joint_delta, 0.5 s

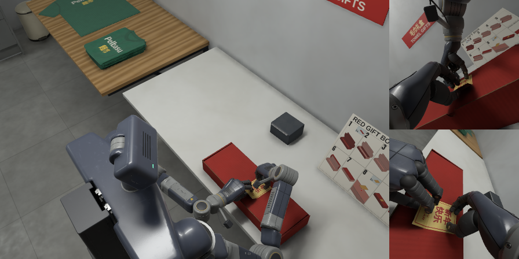R joints 20 51 -53 71 66 -76 -44, 544 -25 88, 1 2 -100, 26 97 3, 26, tips 15 26 124, 24 67 125, 6 68 125, -10 40 66, -21 39 60. L joints 25 24 -102 99 -57 -81 86, 464 -22 97, 70 1 -71, -71 -3 -70, 8, tips 14 -35 124, 23 -57 125, 6 -58 124, -10 -42 57, -22 -42 52. Torso joints 582. Base. Camera -103 -600 1382, 34 58 -74, 81 -58 -7

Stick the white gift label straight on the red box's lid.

R501496500497500504494501t498499500i500500500m500500500r500500499l500500500 L499500501500501500499519t501512501i500493501m500494501r500502506l501503507 B500500500
